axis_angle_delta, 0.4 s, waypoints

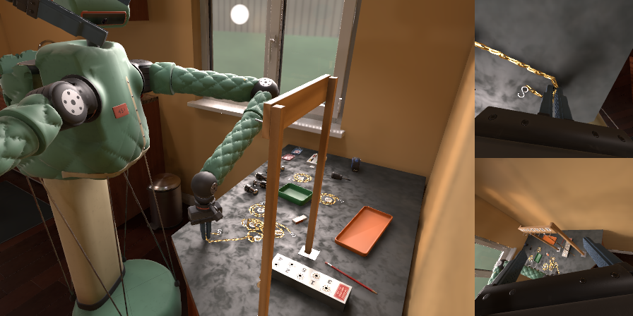R 513 -578 743, 78 37 -50, 17 -90 -40, 110. L 492 -154 19, 0 0 -100, -82 -57 0, 6. Camera 785 -998 749, -19 88 -43, 98 22 2

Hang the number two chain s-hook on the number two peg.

right rotation: -0.64 -0.77 0.04 0.1
left position: -0.5 -0.3 -0.1; gripper: 0.0
